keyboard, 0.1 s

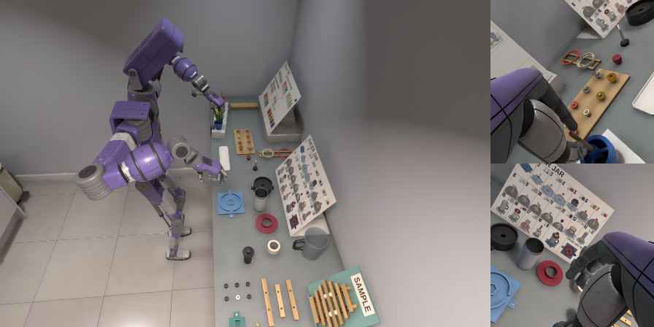R -96 877 751, 0 100 1, 99 0 10, 56, tips 15 11 124, 24 82 125, 6 82 126, -10 40 66. L -117 1055 1417, 8 100 -4, -94 9 34, 7, tips 15 -31 125, 15 -63 126, 7 -43 74, -10 -41 66. Base. Camera 2070, 3 72 69, 100 -4 0

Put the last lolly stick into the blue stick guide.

L> r13
